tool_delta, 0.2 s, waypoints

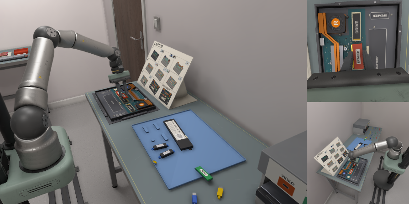R -196 583 1151, 17 94 -28, -87 1 -49, 24. Base. Camera 648, -2 49 87, 100 5 0

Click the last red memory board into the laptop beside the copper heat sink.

R480497516497500506491 B500500500
